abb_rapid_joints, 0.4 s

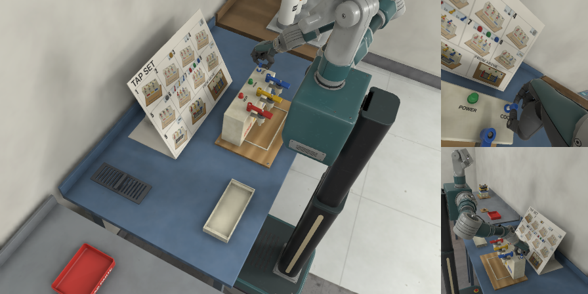R joints 60 107 -93 134 32 -42 73, 344 -385 985, 0 1 -100, 96 -27 0, 5, tips 17 32 107, 18 59 108, 7 44 64, -10 42 58, -22 42 52. Torso joints 799. Base. Camera 12 794 2042, 22 -56 -80, -89 -45 7
MoveAbsJ [60.0,106.9,-92.7,134.0,32.4,-41.9,73.0], vmax, fine, tool0;
g_MoveTo 4.7;
Set_thumb [17.4,32.2,106.7];
Set_index [18.1,59.3,108.3];
Set_middle [6.6,44.5,64.4];
Set_ring [-10.4,42.2,57.7];
Set_little [-21.9,41.6,52.4];
Set_torso [799.1];
Set_base [0.0,0.0,0.0];

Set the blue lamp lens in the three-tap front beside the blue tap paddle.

MoveAbsJ [60.0,106.2,-93.0,133.8,31.6,-42.2,73.8], vmax, fine, tool0;
g_MoveTo 0.0;
Set_thumb [17.6,34.5,105.3];
Set_index [19.2,53.6,105.4];
Set_middle [6.5,44.5,64.4];
Set_ring [-10.6,41.6,57.3];
Set_little [-21.6,41.6,52.4];
Set_base [-0.1,0.1,0.0];
